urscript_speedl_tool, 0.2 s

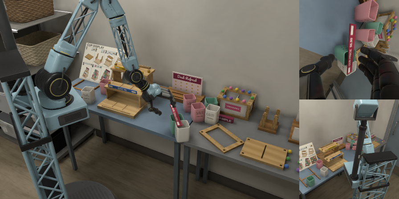R 65 859 1324, 62 78 9, 77 -63 10, 71, tips 0 -56 177, 30 41 178, 0 38 178, -30 43 178. Base. Camera 1020, -2 52 85, 100 3 0

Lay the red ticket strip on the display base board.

speedl(in_tool([0.012, -0.011, 0.007, -0.19, 0.00, 0.05]), a=5)
rq_move(169)
set_thumb([0.000, 0.028, 0.000])
set_index([0.000, -0.036, 0.000])
set_middle([0.000, -0.034, 0.000])
set_ring([0.000, -0.035, 0.000])
set_base([0.000, 0.000, 0.00])
